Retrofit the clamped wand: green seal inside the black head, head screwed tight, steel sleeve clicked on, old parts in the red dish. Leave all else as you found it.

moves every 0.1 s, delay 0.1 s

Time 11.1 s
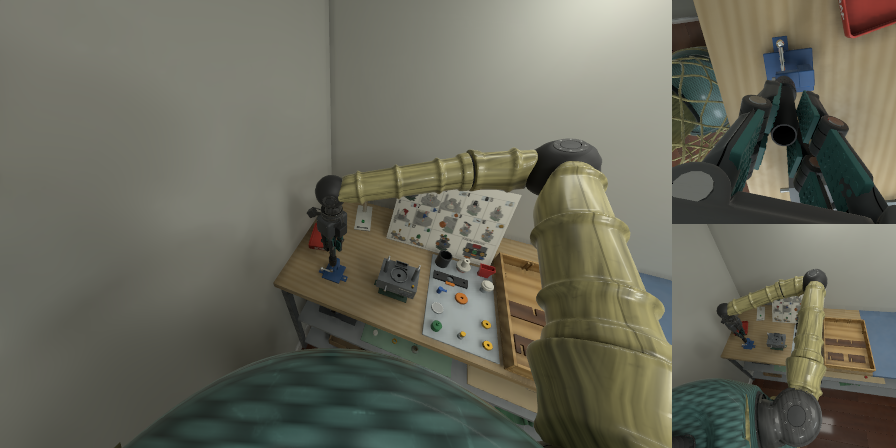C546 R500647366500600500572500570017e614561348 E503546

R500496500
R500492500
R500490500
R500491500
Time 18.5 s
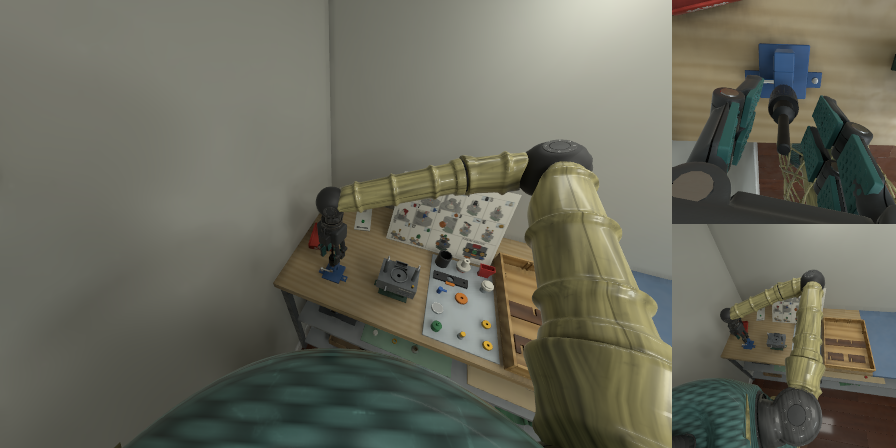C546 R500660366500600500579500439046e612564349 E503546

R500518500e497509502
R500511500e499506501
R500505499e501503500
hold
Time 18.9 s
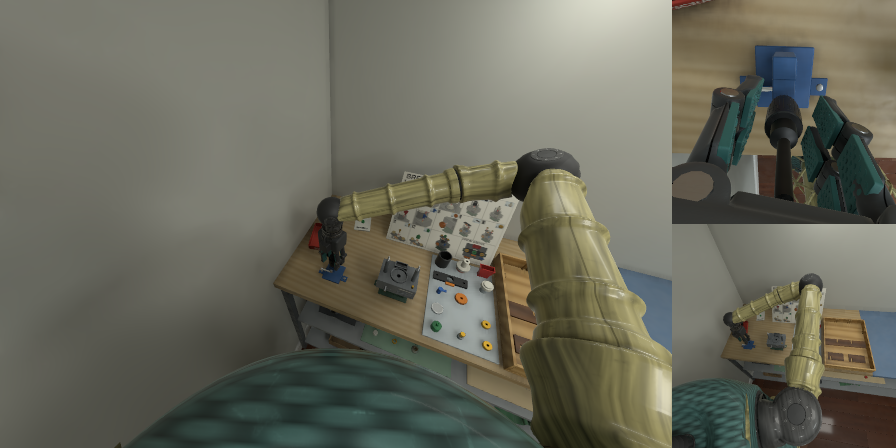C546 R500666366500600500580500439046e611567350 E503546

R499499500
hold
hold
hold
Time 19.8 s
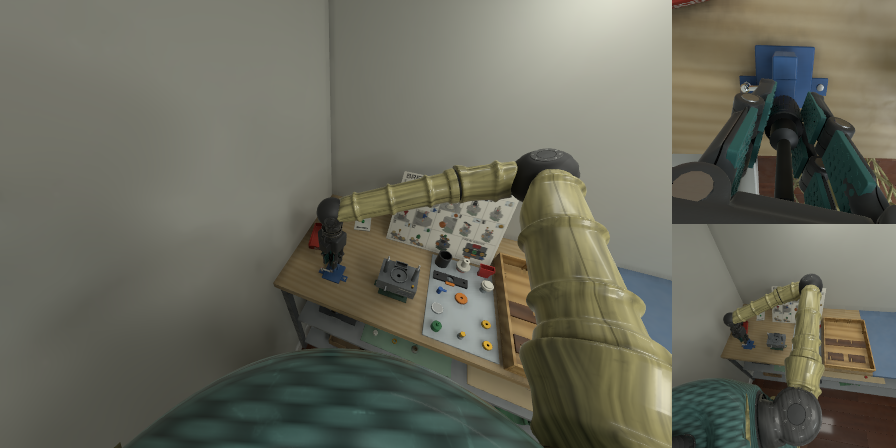C546 R500666366500600500580500439025e611567350 E503546

hold
R500500500500488500500
R500500500500467500500e499498500
R500500500500453500500e499498500
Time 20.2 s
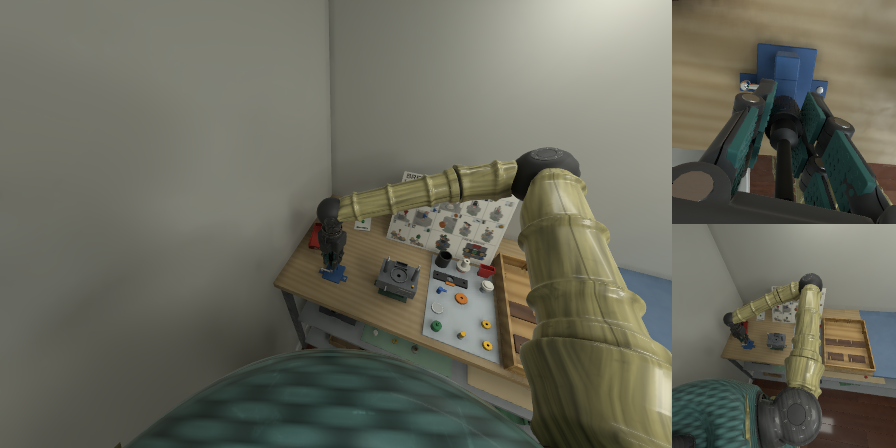C546 R500666366500600500591500459025e611566350 E503546

R500500500500449500500e500497500
R500500500500448500500e500496500
R500500500500448500500e499496500
R500500500500449500500e499496500
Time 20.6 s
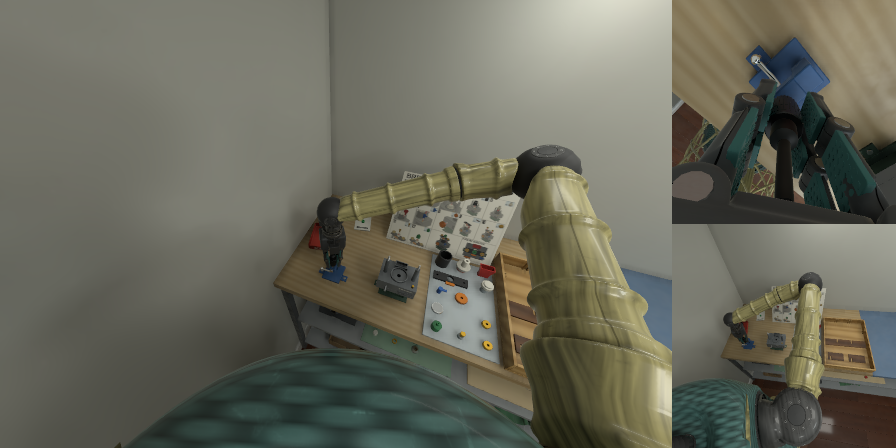C546 R500665366500600500594500534025e610564350 E503546

R500500500500449500500e500497500
R500500500500448499500e498497501
R500500500500448499500e498497501
R501499500500449500500e498497500
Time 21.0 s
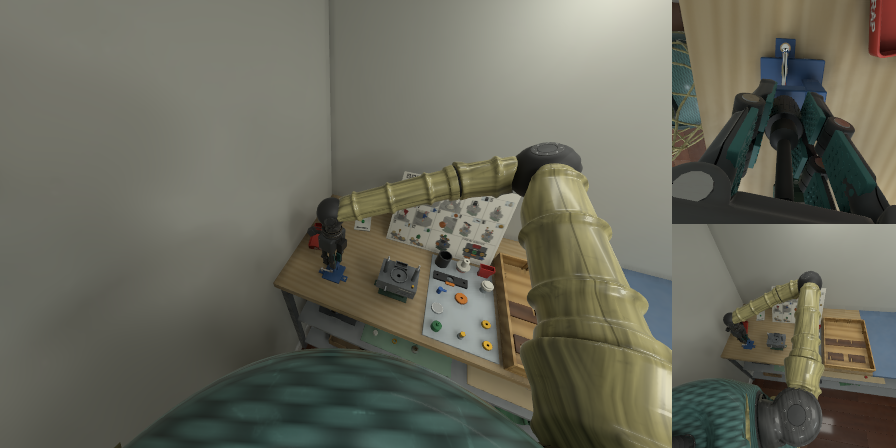C546 R500666366500600500542500591025e610564351 E503546

R501499500500449499500e499496500
R501499500500448499500
R501499500500448499500e499496500
R501499500500448499500
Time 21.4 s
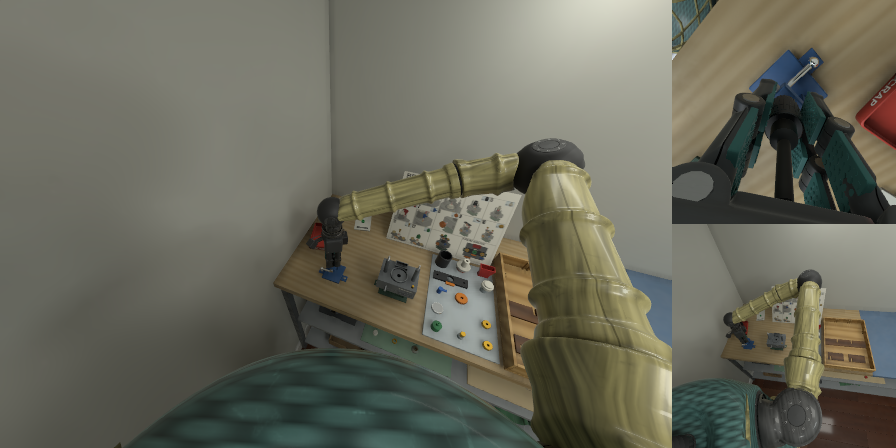C546 R500665366500600500467500594025e609562350 E503546

R501499501500449499500e500497500
R501499501500449499500e498498501
R501499501500448499500e497497501
R500499501500448499500e497496501
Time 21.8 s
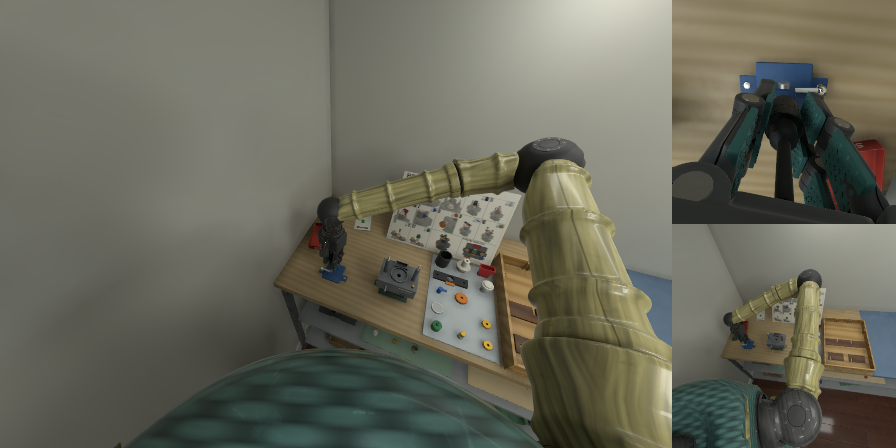C546 R500666366500600500410500543025e609561351 E503546

R500499501500449499500e499496500
R500499501501449500500e498496500
R500499501501448500500e499496500
R500499501500448499500e497496501
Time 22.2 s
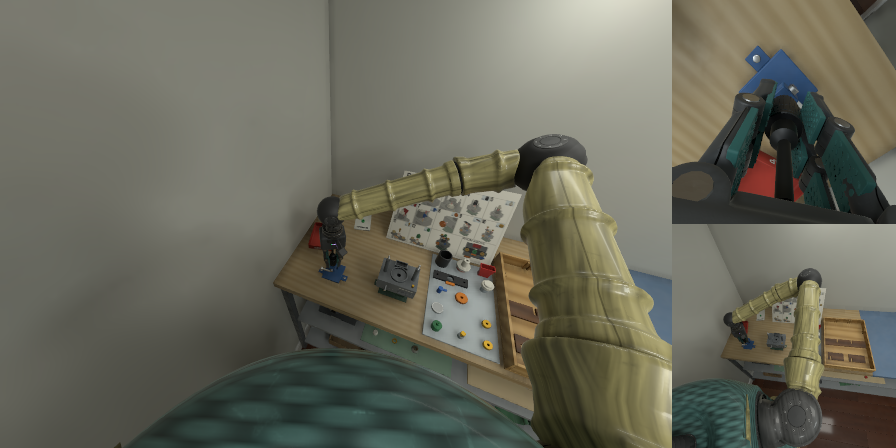C546 R500665366500600500405499468025e608560351 E503546

R500499501501448499500e499496500
R500499501501448500500e499497500
R500499501500457500500
R500500501501477500500
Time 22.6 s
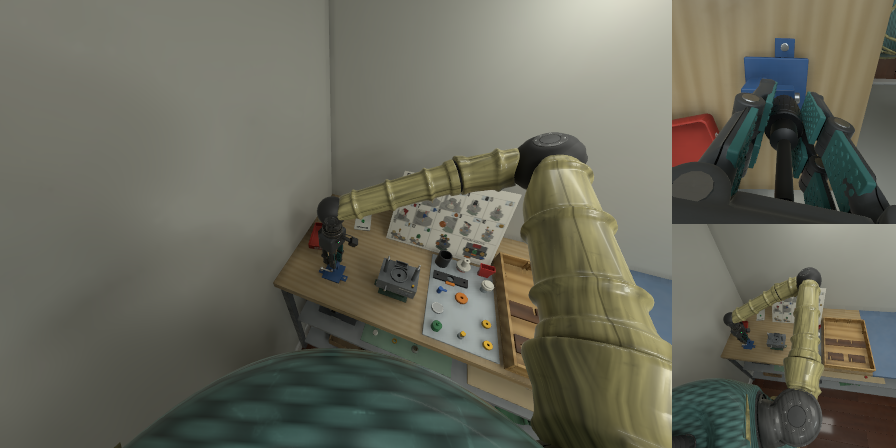C546 R500666366500600499451499413025e608559351 E503546

R500500501501493500500
hold
hold
R500500501501500500513
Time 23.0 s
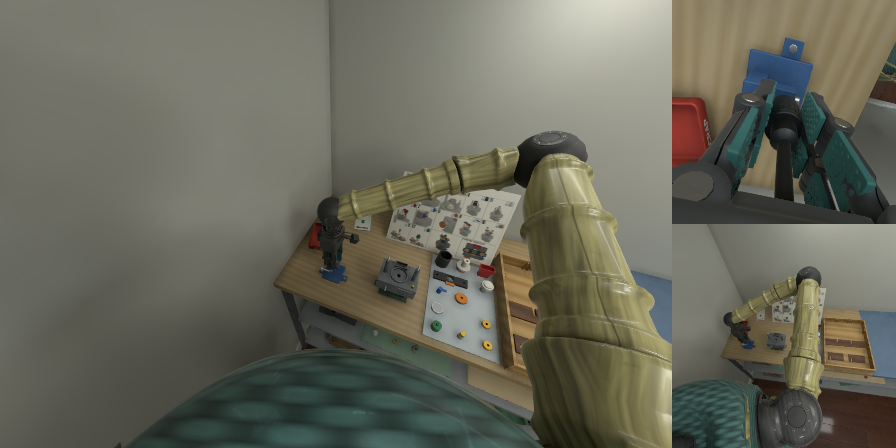C546 R500666366500600500457499410025e608558351 E503546

R500500500e500504500
R500500499500501500500
hold
R499499500500508500500
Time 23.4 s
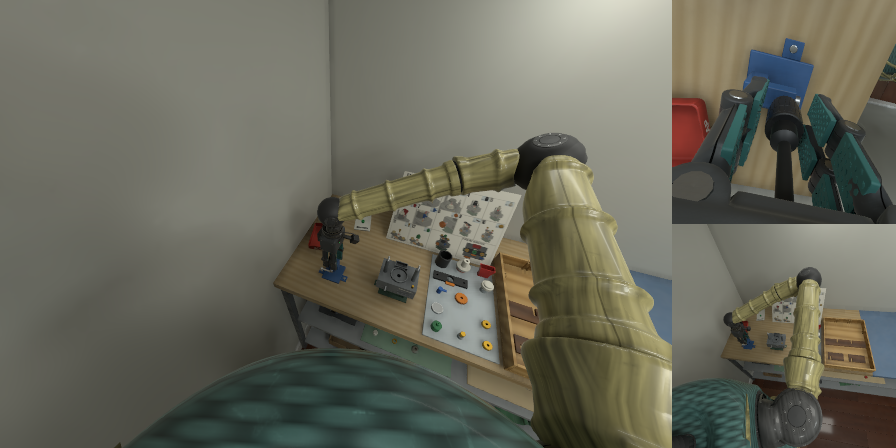C546 R500666366500600500457500410038e608559351 E503546

R499499500500527500500e500500500
R499500500500543500500e500502500
R500500500500549500500e500502500
R500500500500550500500e501502500
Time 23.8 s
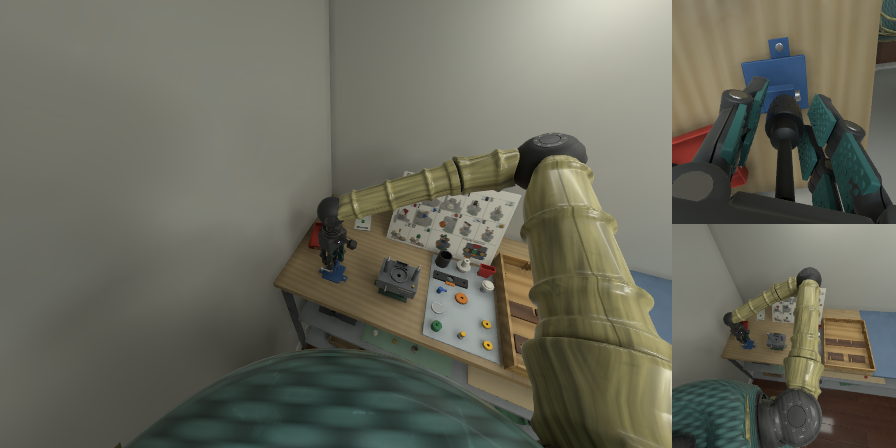C546 R500665366500600500416500446038e608559351 E503546

R500500499500549500500e500502500
R500500499500549500500e500503500
R500499500500550500500e500502500
R500500500500550500500e500502500
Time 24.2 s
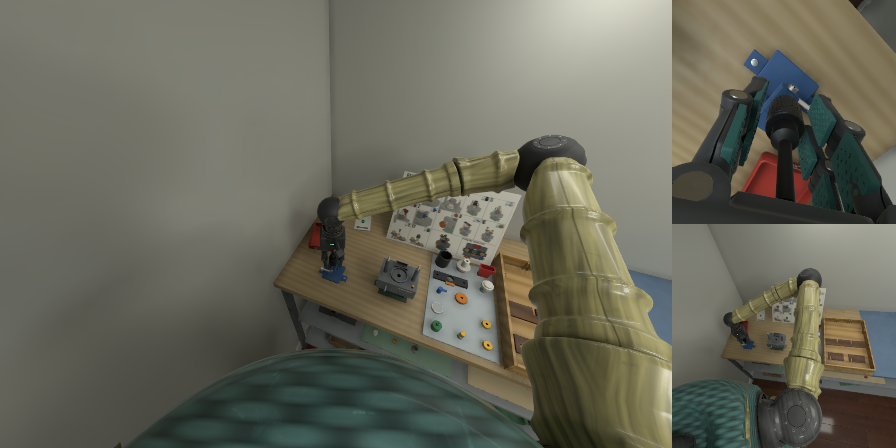C546 R500665366500600500402500518038e609560351 E503546

R500500500501550500500e500503500
R499500500501549500500e500503500
R499499500500549500500e501502500
R500500500500550500500e501503500
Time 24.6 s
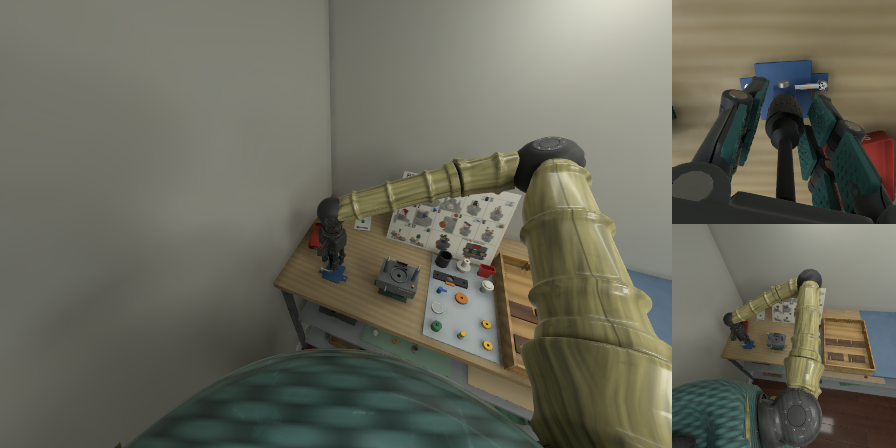C546 R500665366500600500440500580038e609561351 E503546

R500500500500550500500e500502500
R500500499500549500500e500503500
R500499500500549500500e500503500
R500500500500550500500e500503500
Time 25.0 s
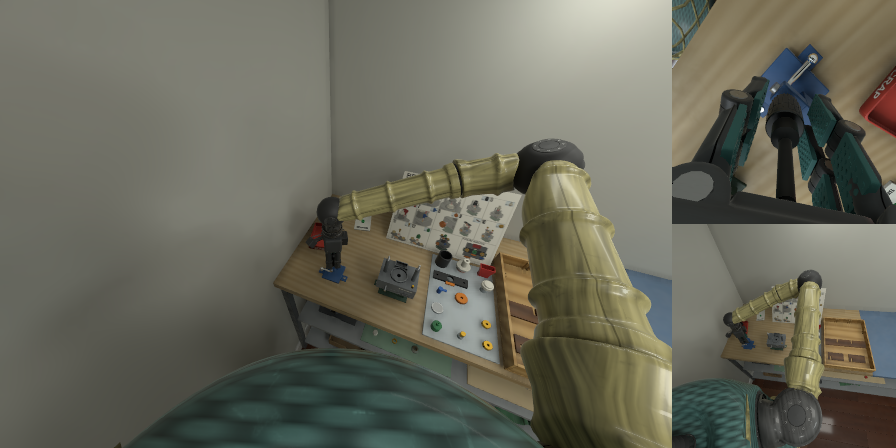C546 R500665366500600500511500599038e609562350 E503546

R500501500500550500500e500504500
R500500500500549500500e501504500
R500500500500550500500e501502500
R499500500501550500500e500503500
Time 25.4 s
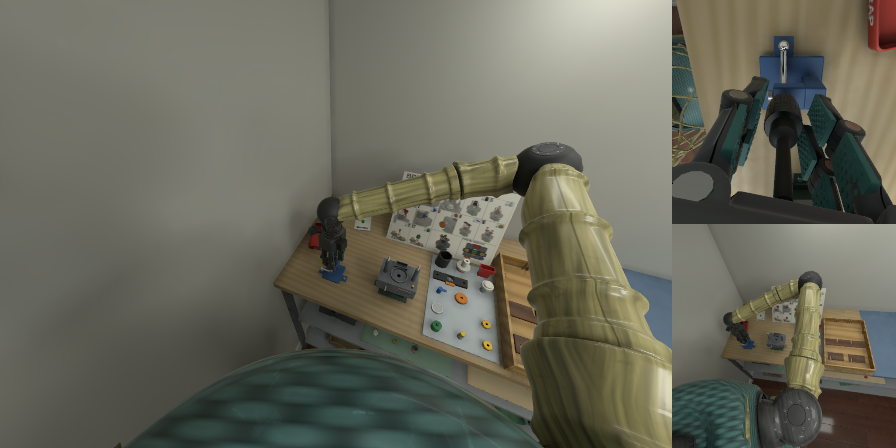C546 R500666366500600500576500564038e610564350 E503546

R499500499501549500500e503504499
R500499499500550501500e502504499
R500499500500550501500e503503499
R500500500500547500500e501503500
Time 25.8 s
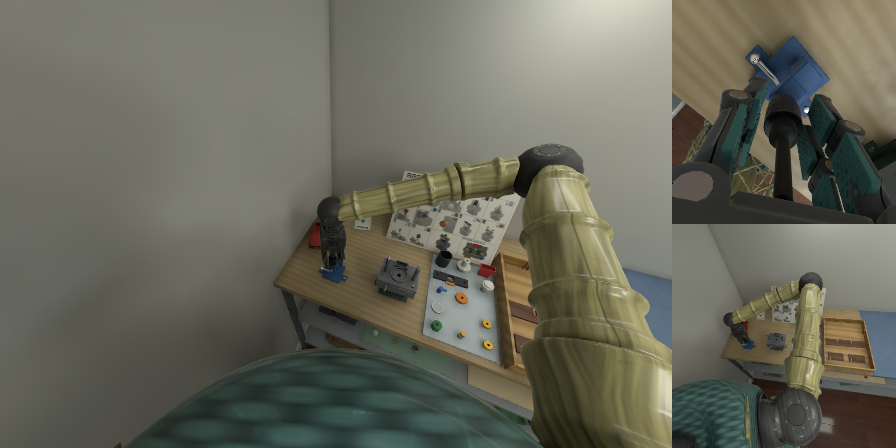C546 R500665366500600500600500495038e611565350 E503546

R499501500500539500500
R499500500500529500500e501501500
R500500499500515500500
R500499500500505500500
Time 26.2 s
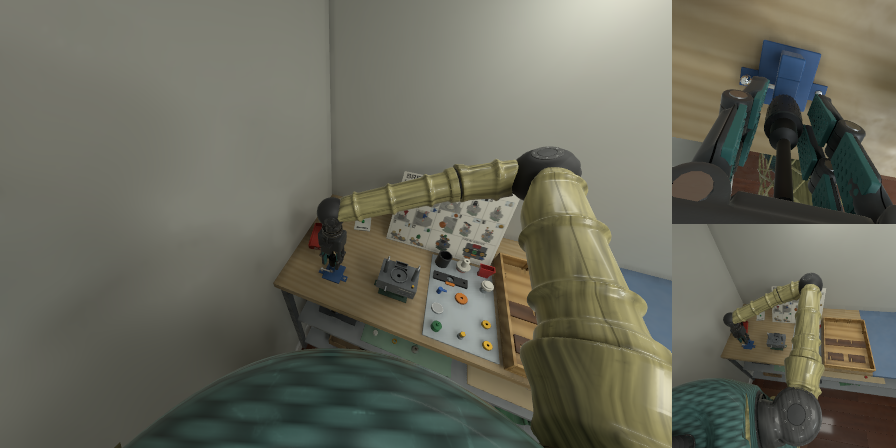C546 R500666366500600500588500453038e611566350 E503546

hold
R499500500500500500462
hold
hold
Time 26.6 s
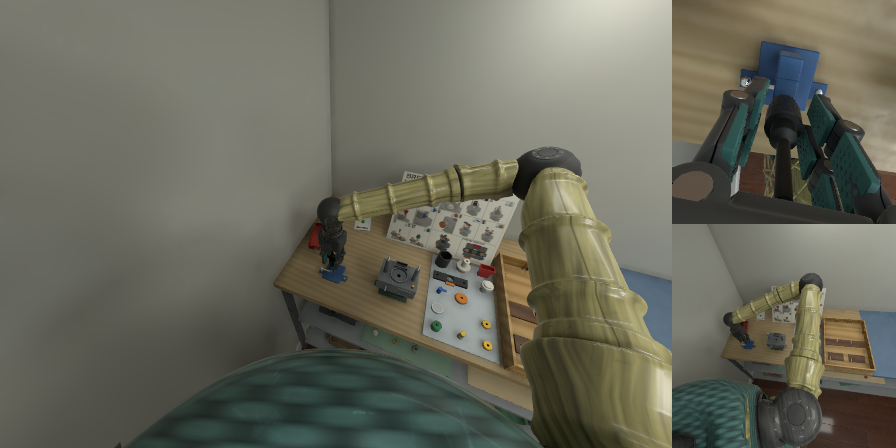C546 R500665366500600500588500452025e611566350 E503546

hold
R500500499500495500500
R500500499500477500500e499500500
R500500499500459500500e499499500
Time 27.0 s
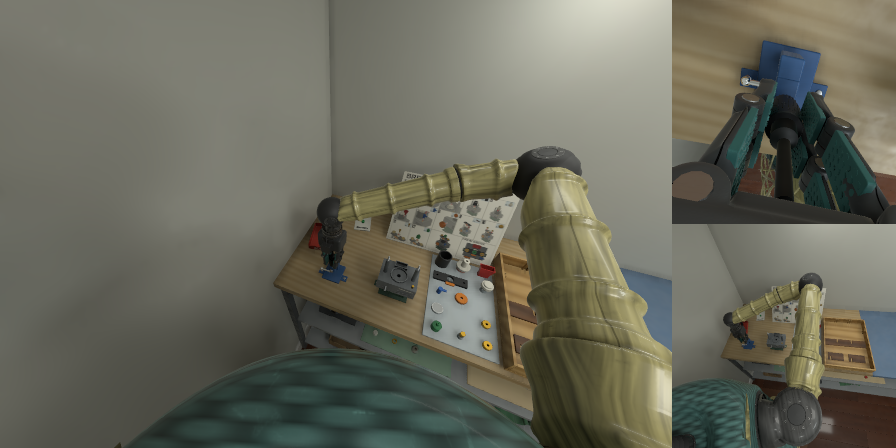C546 R500665366500600500594500466025e611566350 E503546

R500500499500451500500e499498500
R500500499500449499500e500497500
R500500499500450499500
R501500499500450500500e499496500
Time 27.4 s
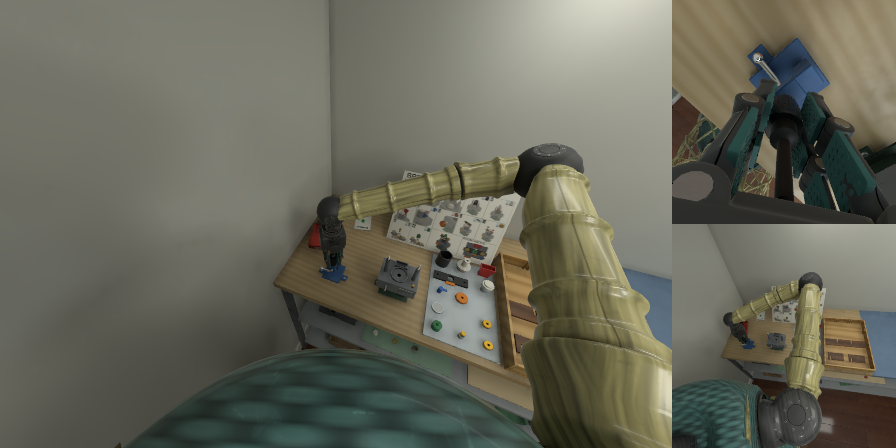C546 R500664366500600500592500539025e610563350 E503546

R501500499500450499500e498498501
R501500499500450499500e497497501
R501500500500450499500e499497500
R501500500500450499500
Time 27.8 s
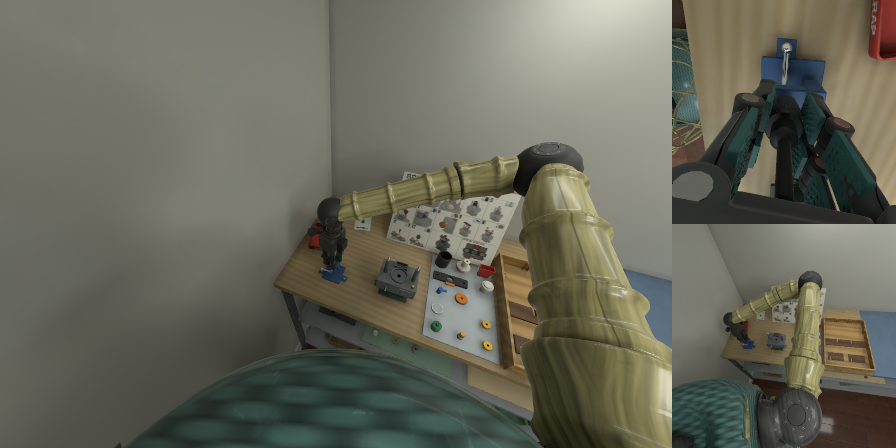C546 R500665366500600500541500591025e610563350 E503546

R501500500500450499500e497496501
R501500500500450499500e498498501
R501500500500450499500e500498500
R501500500500450499500
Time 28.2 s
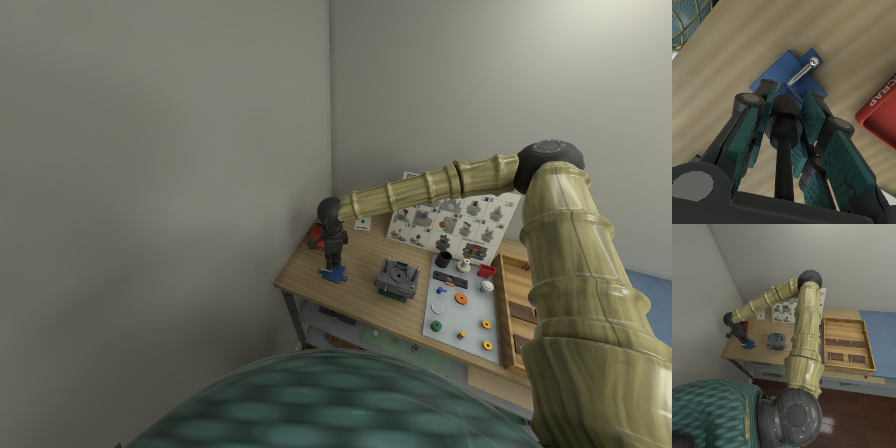C546 R500665366499600500467500594025e609562350 E503546

R501500500500450499500e497496501
R501500500500450499500e498498501
R501500500500451499500e500497500
R501500500501450500500e498497500
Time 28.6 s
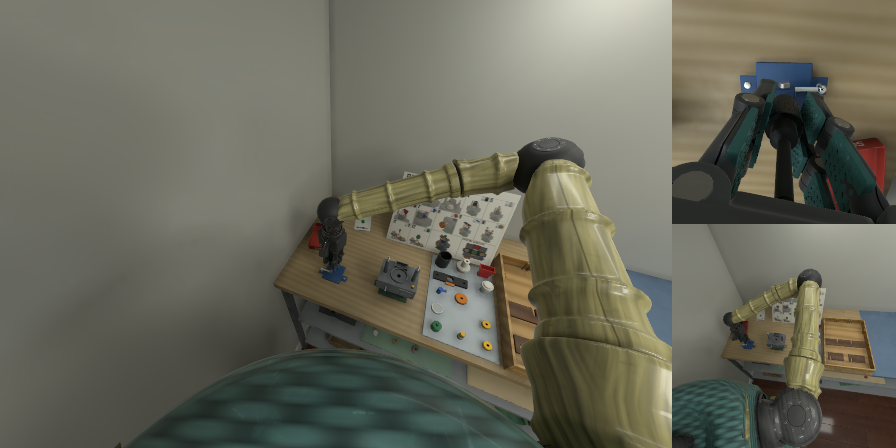C546 R500665366500600500411500546025e609561351 E503546

R501500500501450500500e498496500
R501500500501450499500e499496500
R501500500501450500500e498499500
R501500500500450500500e500499500
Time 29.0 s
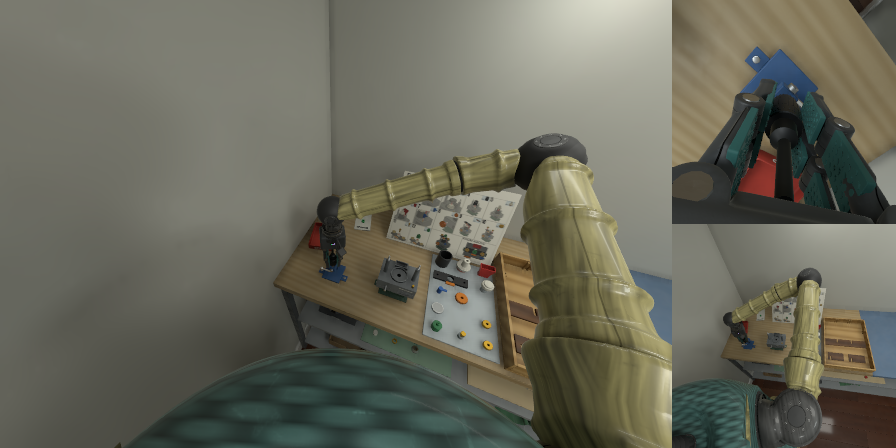C546 R500665366500600500404500472025e609559350 E503546

R500500500500451500500
R500500500501451500500e499497500
R500500500501452500500e499500500
R500500500500468500500
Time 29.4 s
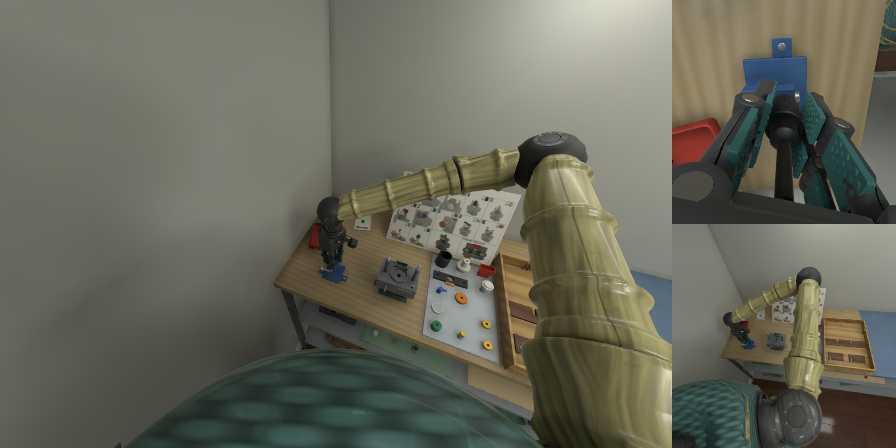C546 R500665366500600500448500415025e608559351 E503546

hold
hold
hold
R500500500500500500513
hold
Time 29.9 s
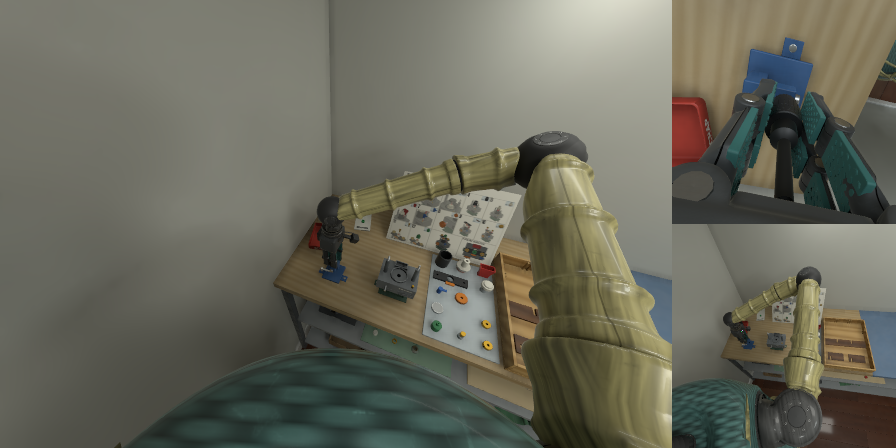C546 R500665366500600500457500410025e608558351 E503546

hold
hold
R500500500501509500500
R500500500501529500500e500502500
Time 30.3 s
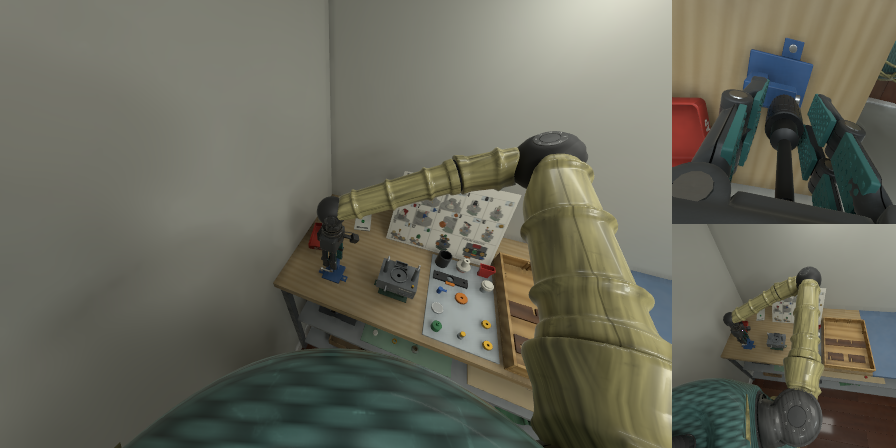C546 R500665366500600500455500411038e608558351 E503546

R499500499500544500500e502505500
R500500500500549500500
R500500500500550500500e500500500
R499499500500550500500e501505500
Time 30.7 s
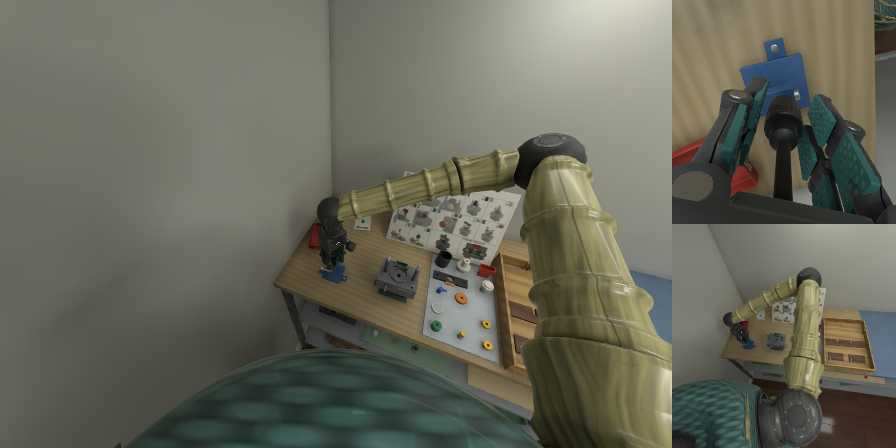C546 R500665366500600500410500456038e608559351 E503546

R500500499500550500500
R500500500500550500500e501503500
R499500500500549500500
R500500500500549500500e501503500
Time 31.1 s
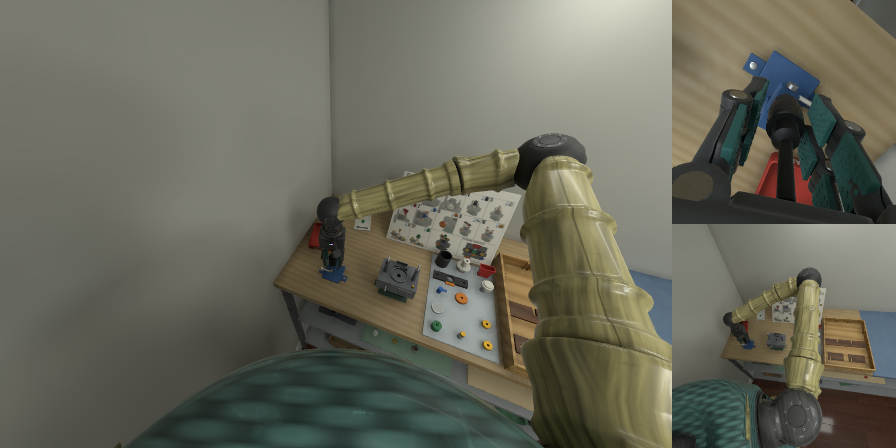C546 R500665366500600500404500529038e608560351 E503546

R500499500501550500500e504503499
R500500500501550500500
R500500500500550500500e500502500
R499499500500549500500e501504500
